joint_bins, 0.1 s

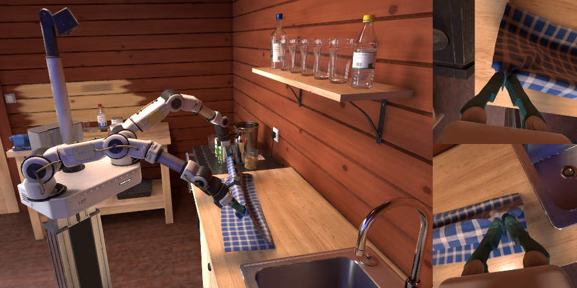R joints -45 72 -19 49 40 17 -25, 617 241 1066, 57 43 -70, 61 -80 0, 2. L joints 60 52 -12 73 14 45 -38, 274 687 1076, 8 18 -98, 61 -79 -9, 2. Torso joints 822. Camera 1156 -663 1678, -55 77 -32, 82 57 -3

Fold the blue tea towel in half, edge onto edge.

130 128 129 122 128 125 128 0 125 125 126 125 127 130 133 0 128
